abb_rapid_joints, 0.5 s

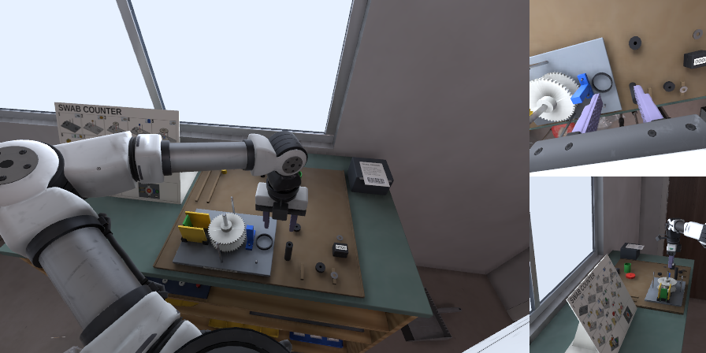R joints -37 108 88 131 75 80 115, 550 -177 113, 0 1 -100, -47 -88 -1, 52. Torso joints 619. Base. Head -20 43. Camera 248 -28 596, 68 -25 -69, -34 -94 0
MoveAbsJ [-37.0,108.0,88.1,131.1,75.0,80.1,115.1], vmax, fine, tool0;
g_MoveTo 51.7;
Set_torso [619.3];
Set_base [0.0,0.0,0.0];
Set_head [-20.0,43.4];

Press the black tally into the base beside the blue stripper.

MoveAbsJ [-16.4,108.3,91.9,127.2,76.3,77.6,99.0], vmax, fine, tool0;
Set_base [-0.1,0.0,0.0];
Set_head [-20.2,43.4];
